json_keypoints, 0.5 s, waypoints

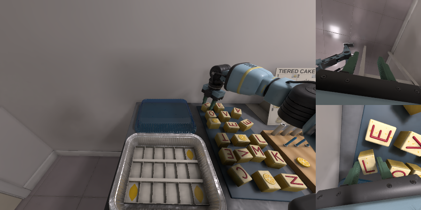R 662 -405 48, 1 0 -100, -96 -26 -1, 44. L 353 382 159, 1 -1 -100, 98 -19 1, 50. Base. Head -10 38. Camera 222 -16 448, 77 -14 -62, -18 -98 0
{"right": {"points": [661.1, -405.4, 167.5, 692.9, -396.5, 47.8, 631.1, -413.5, 47.3]}, "left": {"points": [352.2, 382.6, 278.6, 387.3, 375.3, 158.9, 318.9, 388.7, 158.3]}, "base": [0.0, 0.0, 0.000], "head": [-0.182, 0.669]}

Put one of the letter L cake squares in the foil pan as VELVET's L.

{"right": {"points": [661.0, -405.4, 164.1, 689.9, -397.3, 44.3, 633.9, -412.7, 43.9]}, "left": {"points": [352.3, 382.7, 278.5, 387.4, 375.4, 158.8, 318.9, 388.9, 158.2]}}
